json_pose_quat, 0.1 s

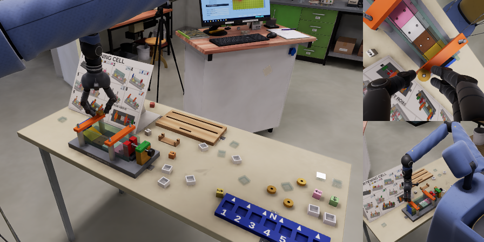R 630 -78 138, -2 3 -100, -67 75 3, 33, tips 0 -28 177, 15 26 178, -15 28 179. Base. Camera -103 -865 727, 75 40 -53, 48 -88 2
{"arm": {"position": [0.630, -0.078, 0.138], "rotation": [0.002, 0.356, -0.934, -0.017], "gripper": 0.033, "thumb": [0.000, -0.028, 0.177], "index": [0.015, 0.026, 0.178], "middle": [-0.015, 0.028, 0.179]}, "base": [0.000, 0.000, 0.000]}

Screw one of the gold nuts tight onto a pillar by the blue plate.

{"arm": {"position": [0.632, -0.077, 0.138], "rotation": [0.005, 0.538, -0.843, -0.016], "middle": [-0.015, 0.027, 0.179]}}
